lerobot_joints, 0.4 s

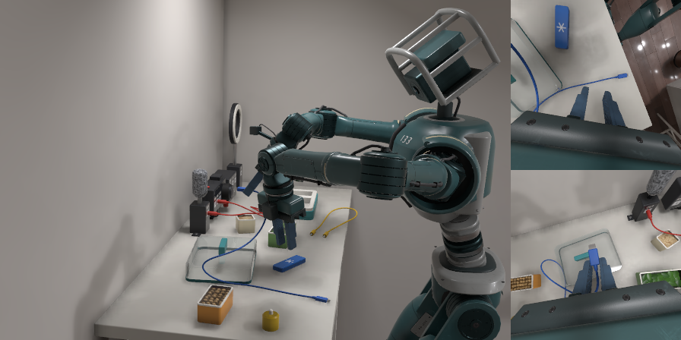R joints 95 -2 -83 85 -120 93 84, 512 99 199, 57 1 -82, 0 -100 -1, 15. L joints 120 65 -120 112 -67 83 -87, 385 281 133, -13 -16 -98, -79 62 0, 27. Torso joints 405. Base. Camera 194 1699 666, 18 -95 -25, -98 -19 2
{"right_j1.pos": 95.4, "right_j2.pos": -1.8, "right_j3.pos": -83.4, "right_j4.pos": 84.6, "right_j5.pos": -120.1, "right_j6.pos": 93.3, "right_j7.pos": 84.0, "right_grip.pos": 14, "left_j1.pos": 120.3, "left_j2.pos": 65.4, "left_j3.pos": -119.9, "left_j4.pos": 112.0, "left_j5.pos": -67.2, "left_j6.pos": 83.0, "left_j7.pos": -86.7, "left_grip.pos": 25, "t1.pos": 405.3, "forward.pos": 0.0, "left.pos": 0.0, "turn_left.pos": 0.0}

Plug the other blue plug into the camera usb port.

{"right_j1.pos": 95.4, "right_j2.pos": -1.8, "right_j3.pos": -83.4, "right_j4.pos": 84.6, "right_j5.pos": -120.1, "right_j6.pos": 93.3, "right_j7.pos": 84.0, "right_grip.pos": 0, "left_j1.pos": 118.3, "left_j2.pos": 67.0, "left_j3.pos": -119.0, "left_j4.pos": 114.7, "left_j5.pos": -69.4, "left_j6.pos": 86.2, "left_j7.pos": -102.6, "left_grip.pos": 25, "t1.pos": 405.3, "forward.pos": 0.0, "left.pos": -0.1, "turn_left.pos": 0.0}
